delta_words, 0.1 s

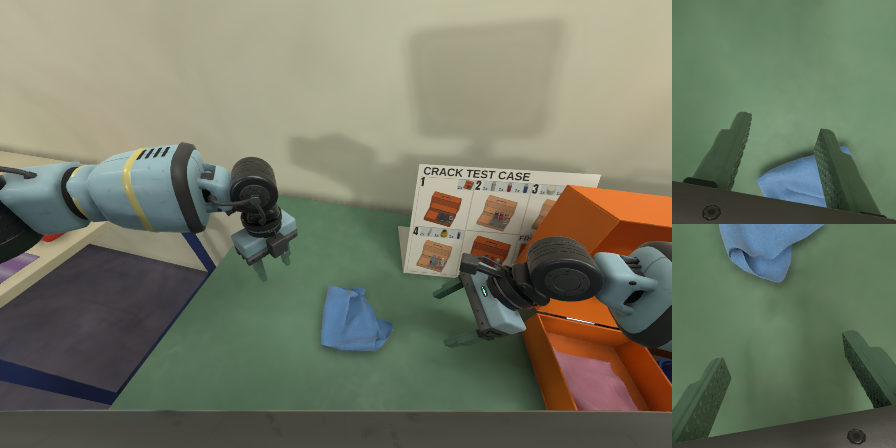R 223 450 196, -46 89 5, 9 -1 100, 87. L -135 411 288, -3 100 -5, 69 6 72, 50. Base. Head 0 44. Camera 550, 0 70 72, 100 0 0

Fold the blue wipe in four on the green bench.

R right 14 down 5 near 3 ccw 3 L right 31 down 4 near 19 tipnear 1 ccw 7 tipleft 1 close 3 E500500
